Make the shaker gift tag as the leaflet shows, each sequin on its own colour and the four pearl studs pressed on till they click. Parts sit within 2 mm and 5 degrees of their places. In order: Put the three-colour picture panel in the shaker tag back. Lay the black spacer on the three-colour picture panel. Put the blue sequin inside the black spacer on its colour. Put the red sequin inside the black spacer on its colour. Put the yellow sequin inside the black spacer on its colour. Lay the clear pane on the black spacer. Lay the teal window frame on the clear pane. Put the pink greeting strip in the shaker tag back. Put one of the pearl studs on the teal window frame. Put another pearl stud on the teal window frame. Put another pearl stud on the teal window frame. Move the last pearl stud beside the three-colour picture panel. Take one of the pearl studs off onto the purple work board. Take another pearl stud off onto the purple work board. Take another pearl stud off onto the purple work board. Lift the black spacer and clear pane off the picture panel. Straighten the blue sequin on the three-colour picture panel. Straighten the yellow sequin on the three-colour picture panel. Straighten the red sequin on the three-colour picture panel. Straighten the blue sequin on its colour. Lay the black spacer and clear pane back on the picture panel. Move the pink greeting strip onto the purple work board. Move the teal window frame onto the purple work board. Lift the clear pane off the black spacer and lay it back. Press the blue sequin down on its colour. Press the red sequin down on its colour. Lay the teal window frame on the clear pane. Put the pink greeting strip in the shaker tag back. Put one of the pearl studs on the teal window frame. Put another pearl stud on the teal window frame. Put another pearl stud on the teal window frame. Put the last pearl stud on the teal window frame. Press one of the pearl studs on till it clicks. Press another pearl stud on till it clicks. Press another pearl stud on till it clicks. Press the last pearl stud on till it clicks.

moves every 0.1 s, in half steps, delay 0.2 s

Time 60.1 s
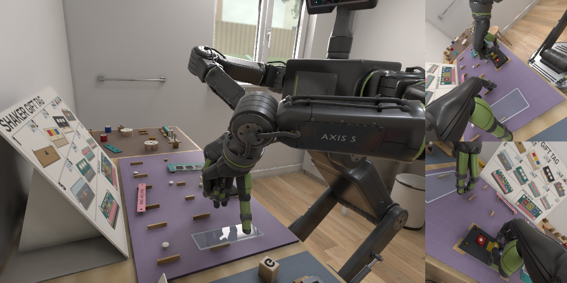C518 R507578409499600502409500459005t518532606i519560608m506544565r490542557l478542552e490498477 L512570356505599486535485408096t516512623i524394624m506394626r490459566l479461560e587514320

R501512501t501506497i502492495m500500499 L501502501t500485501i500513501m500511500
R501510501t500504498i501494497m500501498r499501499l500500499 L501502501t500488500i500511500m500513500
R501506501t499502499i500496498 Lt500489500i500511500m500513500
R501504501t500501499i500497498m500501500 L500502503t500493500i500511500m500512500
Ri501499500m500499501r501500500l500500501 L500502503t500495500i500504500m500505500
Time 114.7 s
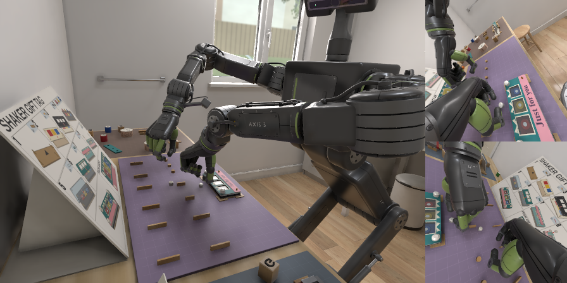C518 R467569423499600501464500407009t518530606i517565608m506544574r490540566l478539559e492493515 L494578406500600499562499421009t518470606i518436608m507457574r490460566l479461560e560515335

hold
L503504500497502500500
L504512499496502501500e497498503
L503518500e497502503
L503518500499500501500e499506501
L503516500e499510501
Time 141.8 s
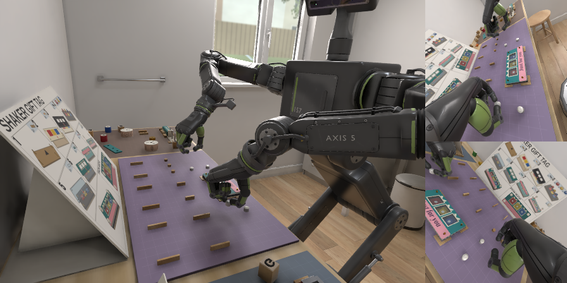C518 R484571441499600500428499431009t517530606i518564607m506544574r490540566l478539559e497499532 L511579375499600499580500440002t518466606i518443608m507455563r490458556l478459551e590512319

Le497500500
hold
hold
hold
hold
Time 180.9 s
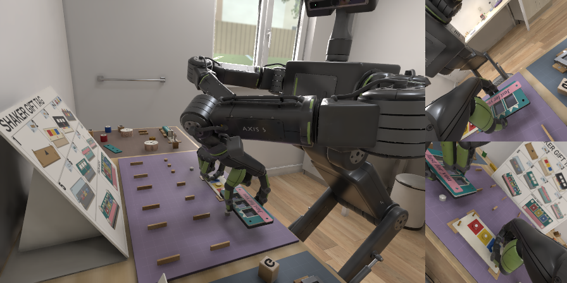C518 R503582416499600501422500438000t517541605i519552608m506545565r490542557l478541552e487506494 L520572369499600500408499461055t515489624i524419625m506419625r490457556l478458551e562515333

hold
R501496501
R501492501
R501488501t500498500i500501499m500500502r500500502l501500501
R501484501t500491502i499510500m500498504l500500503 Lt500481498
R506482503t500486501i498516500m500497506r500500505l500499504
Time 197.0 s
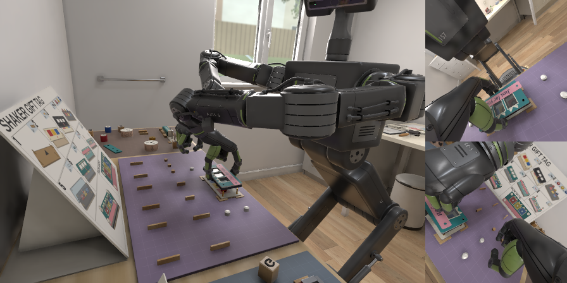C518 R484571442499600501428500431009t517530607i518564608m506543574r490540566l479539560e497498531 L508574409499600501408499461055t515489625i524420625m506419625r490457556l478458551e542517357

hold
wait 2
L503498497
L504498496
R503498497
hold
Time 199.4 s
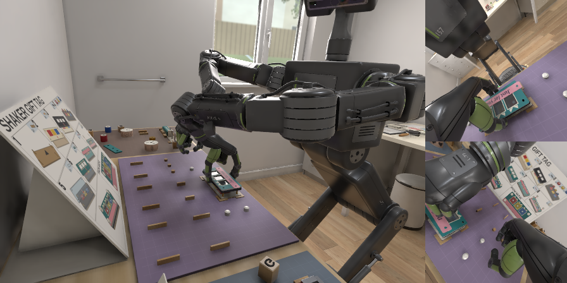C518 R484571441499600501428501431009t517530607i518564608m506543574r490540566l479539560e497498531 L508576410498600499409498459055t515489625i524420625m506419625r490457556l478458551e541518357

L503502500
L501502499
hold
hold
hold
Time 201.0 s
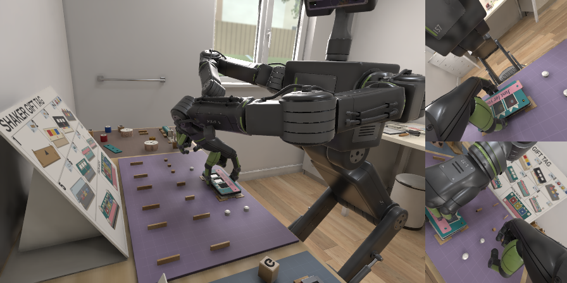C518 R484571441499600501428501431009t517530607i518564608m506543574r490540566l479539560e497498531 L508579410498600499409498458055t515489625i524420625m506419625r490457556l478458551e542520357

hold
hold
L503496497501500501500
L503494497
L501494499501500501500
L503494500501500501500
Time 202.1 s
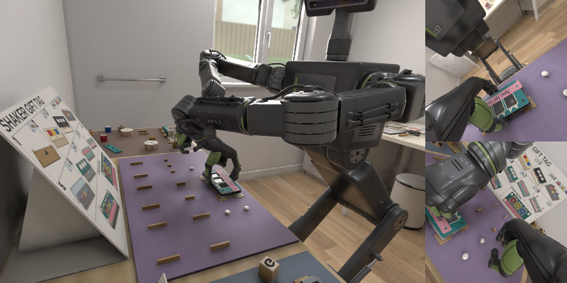C518 R484571441499600501428501431009t517530607i518564608m506543574r490540566l479539560e497498531 L508578409497600501409497458055t515489625i524420625m506419625r490457556l478458551e542519356

L500500500t503481498
hold
L503500500
L501502499
L501502499
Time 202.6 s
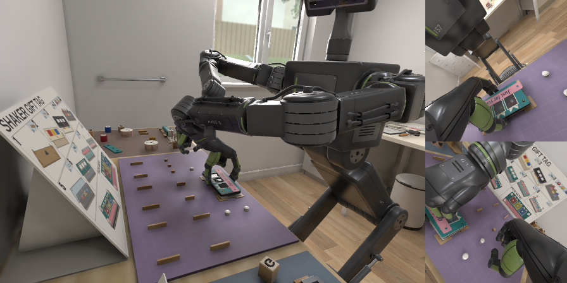C518 R484571441499600501428501431009t517530607i518564608m506543574r490540566l479539560e497498531 L508579410497600500409497458055t515489625i524420625m506419625r490457556l478458551e542520356

hold
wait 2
L501500499499498499500
Lt503484499i499508500m499507499
L503500500497500500500t503486499m499506499
L503500500t503488499i499507499
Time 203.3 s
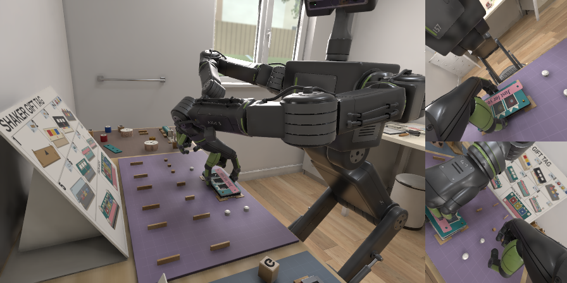C518 R484571441499600501428501431009t517530607i518564608m506543574r490540566l479539560e497498531 L508579410497600500410497457055t515489625i525420625m506419625r490457556l478458551e542520357

L503500500497500500500t502489499i499507499m500505499
Lt502490499i499506499
L501500499499500499500
L501500499499500499500t501490500m500504500
Lt501491500
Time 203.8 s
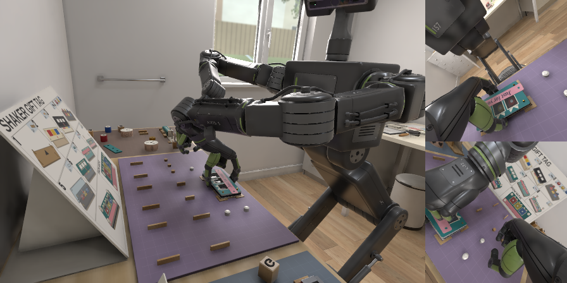C518 R484571441499600501428501431009t517530607i518564608m506543574r490540566l479539560e497498531 L508580410498600498409497458056t515490625i524419625m506419625r490457556l478458551e541520357

L503500500497500500500i499505500
Ll500500501e499496504
L501500499
hold
hold
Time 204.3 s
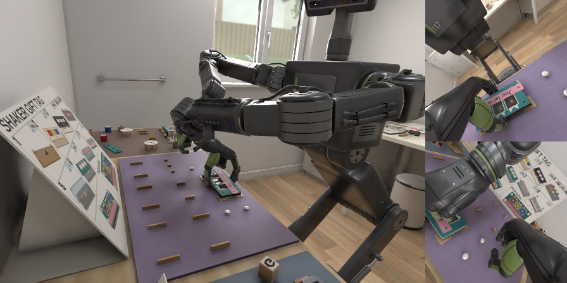C518 R484571441499600501428501431009t517530607i518564608m506543574r490540566l479539560e497498531 L508580410498600496409497458056t515490625i524419625m506419625r490457556l478458551e541520358

Lr500500501
hold
Lt501492500i500505500
L501500499500500500500t501494500i500504500m499503500r500501501l501501501
L501500499501500499500m500502500l501501502
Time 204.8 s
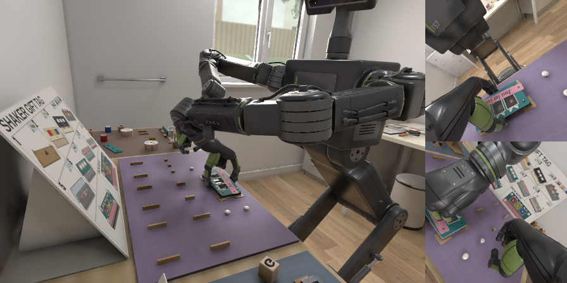C518 R484571441499600501428501431009t517530607i518564608m506543574r490540566l479539560e496497531 L508580410499600497409497458056t515490625i524419625m506419625r490457557l478458552e541520359

Lt501495500i500503500r500501502
L501500499501500499500r500501502l501500502
Lt501496500r500501502
Lr500501502l500501502
Lr500500502
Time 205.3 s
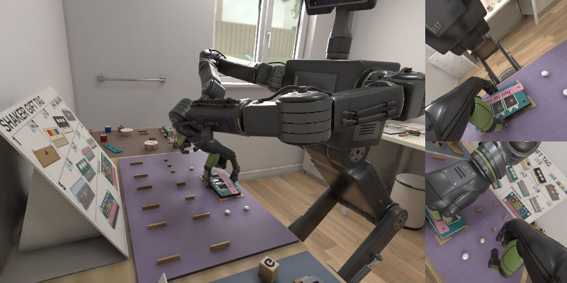C518 R484571441499600501428501431009t517530607i518564608m506543574r490540566l479539560e496497531 L508580410500600498409499458057t515490625i524419626m506419625r490459560l479459554e541520359

Lm500501500
Lr500500501l501500501
hold
Lr500500501
Lt500498500i500501500m500501500
Lt500501500i500501500m500501500r500500499l499500500
Lt500502500i500498500m500498500r500500499
Lt500503500i500497500m500497500
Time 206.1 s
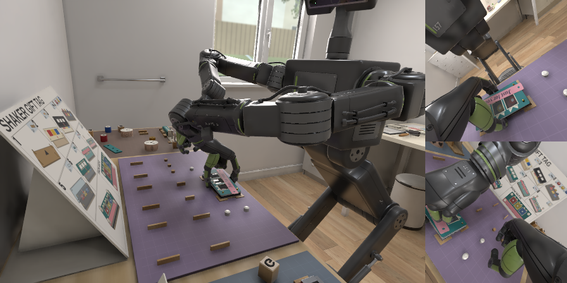C518 R484571441499600501428501431009t517530607i518564608m506543574r490540566l479539560e496497531 L508580410500600498409499458057t515490625i524419626m506418625r490459563l479460556e541520359

Lm500497500
Lt501500500
Lt500499500m500497500
hold
L503498500m500497501
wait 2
L503496500503500503500
L503494497504500504500
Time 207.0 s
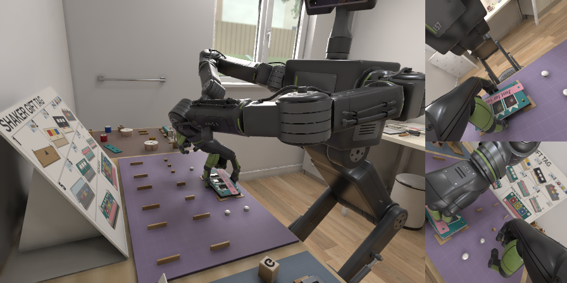C518 R484571441499600501428501431009t517530607i518564608m506543574r490540566l479539560e496497531 L508580409500600498409499458062t515493625i524416626m506416625r490459562l478460556e541520359

L501492496i500498500m500498500r500500501l501500500
L500490497r500500502l501500501
L499488499m500500499l501500502
L500488500i499499500r500500502
L501492499r500500502l500500502
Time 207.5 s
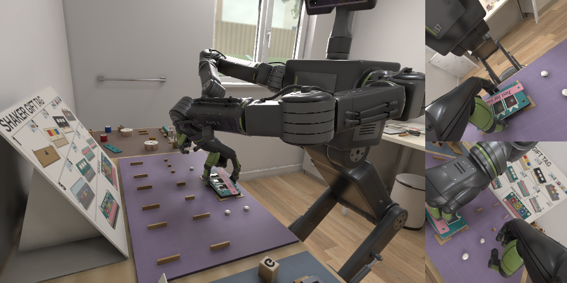C518 R484571441499600501428501431009t517530607i518564608m506543574r490540566l479539560e496497531 L508579409499600500409499458064t515492625i524414626m506413626r490459563l479461557e541520357

L500496497t500501500
Lr500501501
L500498497r500501501
hold
L501498499
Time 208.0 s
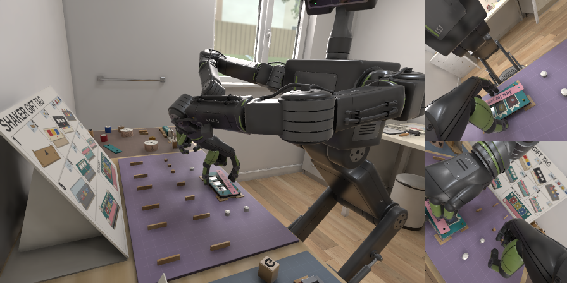C518 R484571441499600501428501431009t517530607i518564608m506543574r490540566l479539560e496497531 L507577409499600500409499458064t515493625i523414626m506414625r490460565l478461559e541519358

hold
L501498499
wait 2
L503496500
L506494500
L507494501
hold
L503496500
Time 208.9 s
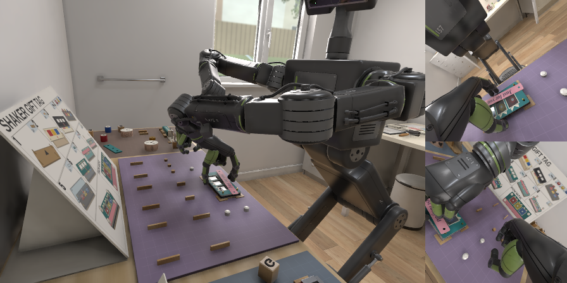C518 R484571441499600501428501431009t517530607i518564608m506543574r490540566l479539560e496497531 L507577409499600500409499458065t515493625i523413626m506414625r490460566l478461559e541519358

hold
hold
hold
L504494499
R504498499t500496500i499504500 L504488499
R511498489500504500500 L503476500
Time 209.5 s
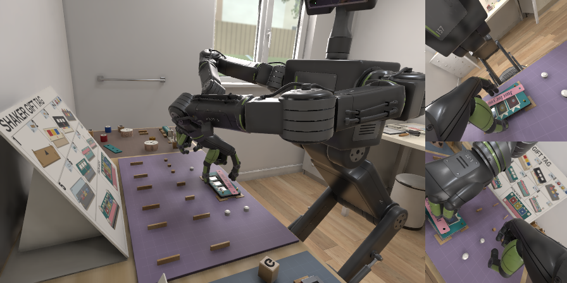C518 R484571441499600501428501431009t517530607i518564608m506543574r490540566l479539560e496497531 L508577409499600500409499458065t515493625i523413626m506414625r490460566l478461559e541519357

R525498474501510501500 L503470497
R546502450501518501500 L507474487
R563504430504526501500 L513484470501502499500
R574506419504532501500 L525492443e524488459
R579506415503534503500e482502330 L533496421
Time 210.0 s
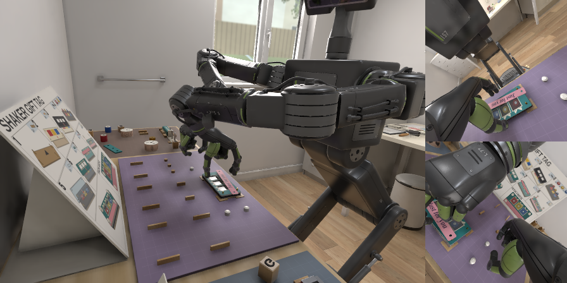C518 R489571436499600502423500436015t517526607i517568608m506544574r490540566l479539560e493497522 L508571408498600499409498458065t515493625i523413626m506414625r490460566l478461559e542516356

R577506416503534503500 L538494408
R570502423503530503500 L539492406500502500500
R555506444504522501500 L540498408
R534500466501514501500 L535494416
R515502487 L526494439
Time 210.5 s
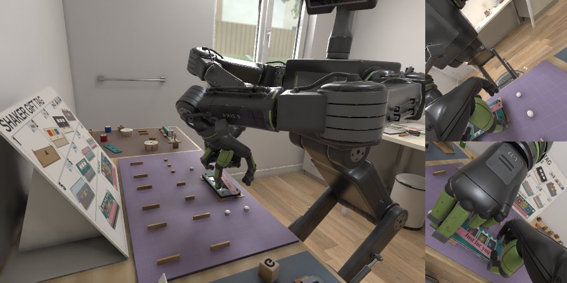C518 R509573415498600506408501462015t517526607i517568608m506544574r490540566l479539560e489499480 L516570388499600500409499459065t515493625i523413626m506414625r490460566l478461559e553514341

R504506499500502500500 L515494462499502499500
R499506504 L506496486
R500504503
L501498501
hold
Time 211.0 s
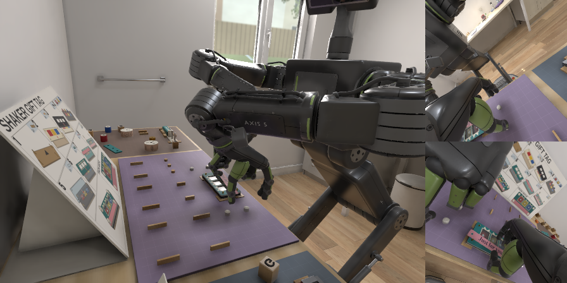C518 R513575410498600507405500468015t517526607i517568608m506544574r490540566l479539560e492501471 L522569373500600500408500460065t515493625i523413626m506414625r490460566l478461559e562514333

hold
hold
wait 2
R499498504 L499498504
L499498507
hold
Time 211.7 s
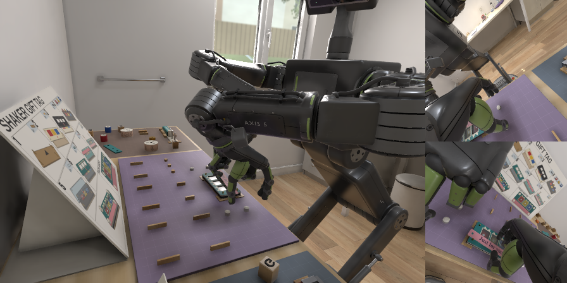C518 R513575410498600507405500468015t517526607i517568608m506544574r490540566l479539560e492501471 L522569373500600500408500460065t515493625i523413626m506414625r490460566l478461559e562514333

hold
hold
R500508503499500501500
R501516504497498503500
R501520504
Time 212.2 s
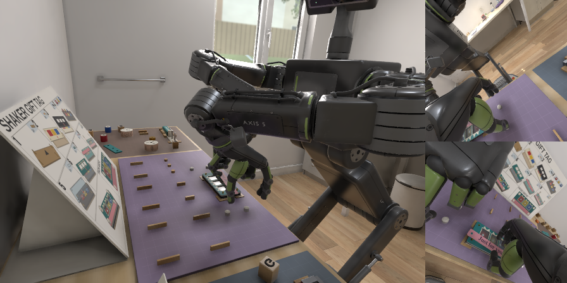C518 R513575410498600507405500468015t517526607i517568608m506544574r490540566l479539560e491501471 L522569373500600500408500460065t515493625i523413626m506414625r490460566l478461559e562514333

R500518503499500501500
R501512501
R501508501
hold
Rt500505500i501494500
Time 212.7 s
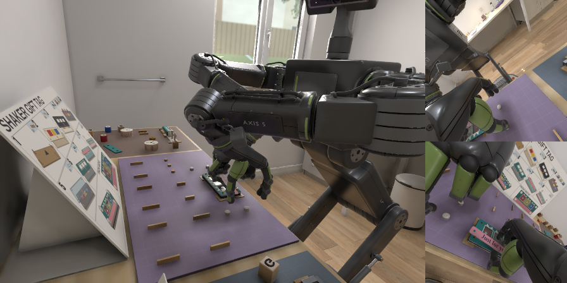C518 R513580410497600505406499467015t517526607i517568608m506544574r490540566l479539560e491504471 L522569373500600500408500460065t515493625i523413626m506414625r490460566l478461559e562514333

hold
Ri501494500
Ri500494500
Rt500501500i500494500
Rt500502500i500497500
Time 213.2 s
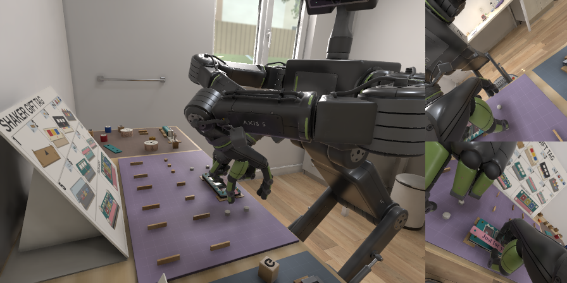C518 R513580410497600505406499467008t517531607i518563608m506544574r490540566l479539560e491505470 L522569373500600500408500460065t515493625i523413626m506414625r490460566l478461559e562514333

Rt500500499i500498498
Rt501501498i501497497m500500497r500500497l500500498
Rl501500497
Rt500503499i500496499m500500497r500500497
R501496501m500500497r500500497l501501497
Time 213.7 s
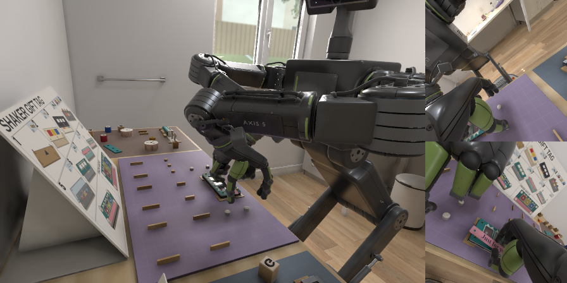C518 R513580410497600505406499467005t518531606i518559607m506544573r490540565l479539559e491504470 L522569373500600500408500460065t515493625i523413626m506414625r490460566l478461559e562514333

R501492501m500500497r500500497
R501488501m500500497
R500486503i501496498m500500497r500501498l500501498
R500484503
R501478501
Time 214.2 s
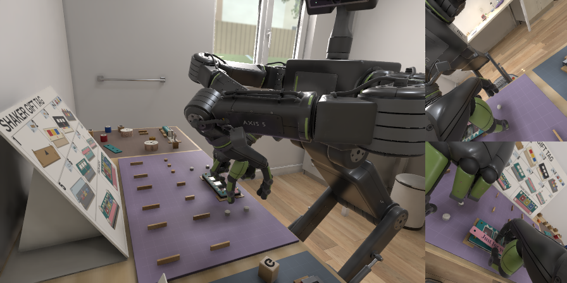C518 R513579410497600505406499467004t518532607i518559608m506544568r490540561l479540555e491504471 L522569373500600500408500460065t515493625i523413626m506414625r490460566l478461559e562514333

R500474503
R490482513
R476494527500498500500 L500498503t500497500i500504500m500503501
R452498551499496499500 L496498516
R431498573496496499500 L489500531m500503500
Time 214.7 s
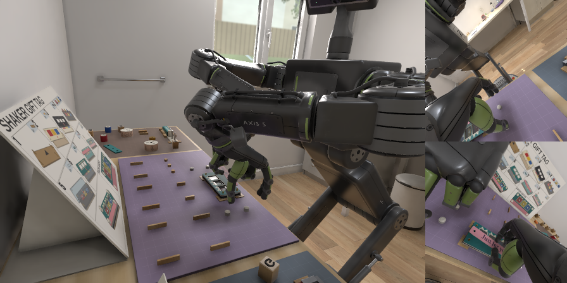C518 R511574412497600505406498467004t518532607i518559608m506544566r490541559l479541553e491501473 L522569373500600500408500460065t515493625i523413626m506414625r490460566l478461559e562514333

R419498585496496499500 L479502558503500500500t500498500e465500530
R416498588499496499500 L471502581t500495500i500502500m500503500r500500497l501500498
R416498588499494499500 L467502591503500500500t500499500i500501500m500501500r500499500l501500500
R416498585497494500500 L467502594t500496500i500503500m500503500r500499499l500500499
R419502583497496500500 L465502592503500500500t500502500i500499500m500499500r500500502l500500501e450506565
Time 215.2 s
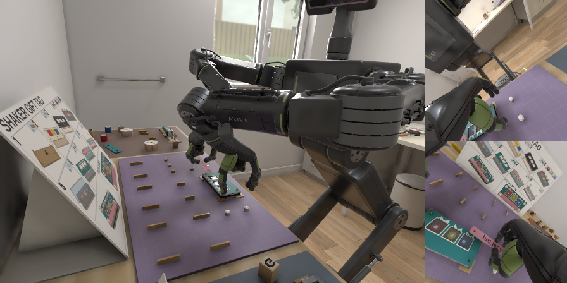C518 R491574431498600503407499463004t518532607i518559608m506544566r490541559l479541553e488499502 L516570387500600502408501460055t515488625i523418626m506418625r490460565l479461558e555514339

R424508577497496500500 L468502587503500500500e455504565
R445518558497496500500 L476502564m500498500e469504551
R466524537 L488504538503500500500e483508531
R486520514 L496506516e490502516
R499512501e500506500 L500508503e496504507
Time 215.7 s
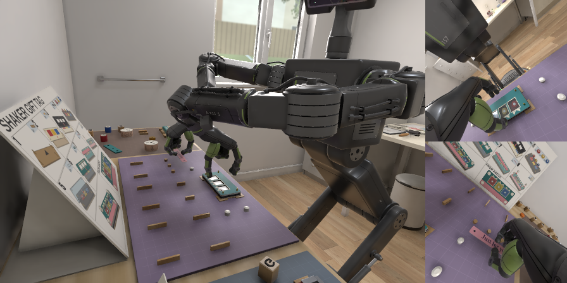C518 R472577450499600500409499459004t518532607i518559608m506544566r490541559l479541553e496501531 L508571408501600503408502460057t515489625i523417626m506418625r490460566l479461559e542516356

R503502497
R501498499 L504500499
hold
hold
L501498499
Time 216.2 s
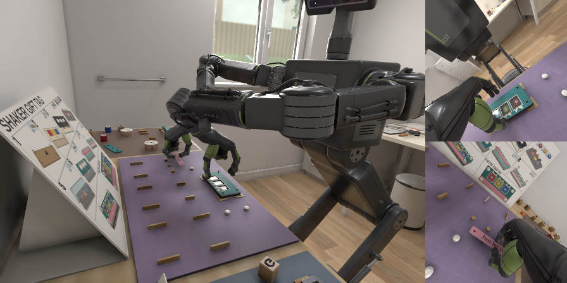C518 R471580451498600500409499459004t518532607i518559608m506544566r490541559l479541553e497502533 L508573409501600504408502460057t515489625i523417626m506417625r490460566l479461559e541517357

hold
hold
hold
R503498497 L504498499
R504498496 L504498496
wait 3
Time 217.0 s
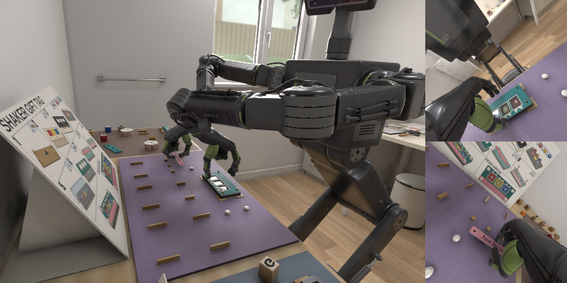C518 R471580451498600501409499459004t518532607i518559608m506544566r490541559l479541553e496502532 L508573409501600504408502460057t515489625i523417626m506417625r490460566l479461559e541517357

R503504500501498499500 L506504500500498500500t500499500
R501512501503498497500 L506512500t500495500i500502500m500503500r500500498l500500499
R500514500 L504514499t500500499i501500500m500501500r499500500l500500501
R500510500 L501514499t500496500i500502500m500502500r500500499l500501500
R503506500 L503510500t500501500i500500499m500499500r500500501l500500501
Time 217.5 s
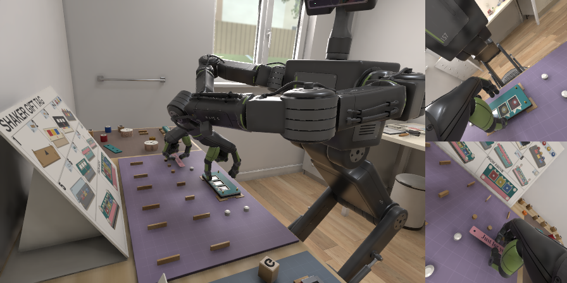C518 R471582451500600502409500458004t518532607i518559608m506544566r490541559l479541553e496503532 L508575409501600504409502460054t515487625i523418626m506419625r490460565l479461559e542518357

R503504500i500497499r500501500 L503506500t500501500i500500499
Rt500501500i500499500 Li500499500
Rt500499500i500501500r500499500
Rt500496501i500503500r500499500
Rt500494501i500506500
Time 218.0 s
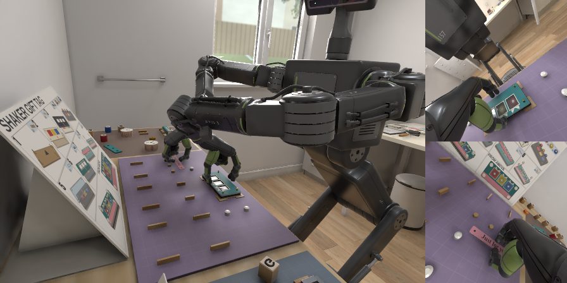C518 R471584451500600502409500458004t518532607i518559609m506544566r491542559l479541553e496504532 L508577409501600504409502460055t515488624i524418625m506418625r490460566l479461560e542520357

Rt500495500i499509500m500500504r500500502l500499502
Ri499508499m500500506r500500504l500498503
Rt500499499i499506499m500500506
Ri499502499m500500504r499500504l500499503
R503494500t500501499i500498500 L503500500
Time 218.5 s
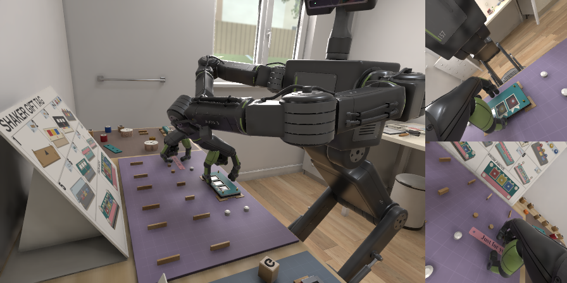C518 R471584451500600502409500459015t518526607i517569608m506543571r491540562l479539556e496504532 L508577409501600504409502460055t515488624i524418625m506418625r490460566l478461560e542520357

R503488500
R501482499r500500501l500500501 L503502500
R503480497r500500501l501501501
R501474499 L503500497
R503468500
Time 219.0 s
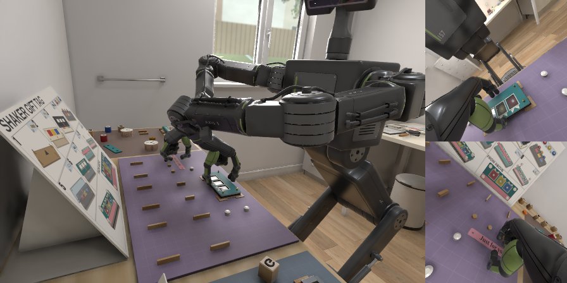C518 R471582451500600502409500458014t518527606i517568607m506543574r490540565l478538559e496503532 L508577409501600504409502460055t515488624i524418625m506418625r490460566l478461560e542520357

R503466500l500500501
R501468499 L503498500
R501478499
Rm500500501
hold
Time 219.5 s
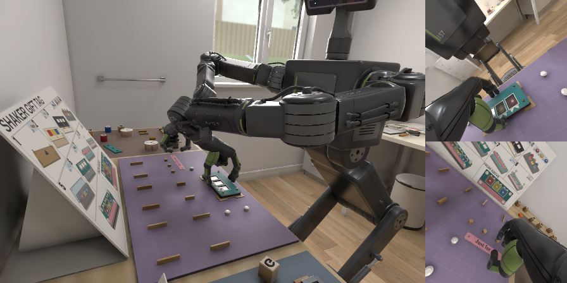C518 R471574451500600502409500458013t518527606i517567607m506543574r490540566l479539560e497500534 L508577409501600504409502460055t515488624i524418625m506418625r490460566l478461560e542520357

hold
Lt500488500i500512500m500512500
hold
Lt500498500i500500499m500500499
Lt501496499i500497499m500499498r500500498l500500498
Lt501495499i499498500m500500499r500500497
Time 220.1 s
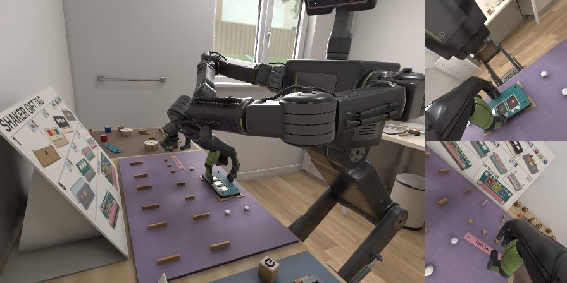C518 R471574451500600502409500458013t518527606i517567607m506543575r490540566l479539560e498499534 L508577409501600504408502460043t514483625i524426626m506424626r490460566l478461560e542520357

Lt501489498i499506500m500507499r500500497l501500497
Lt501489499r500500497
Lt501488498i500506499m500509498r500500497l501499498
Lt501487498i500506499r500500497l500500498
Lt502486497i500506499r500500497l500500498
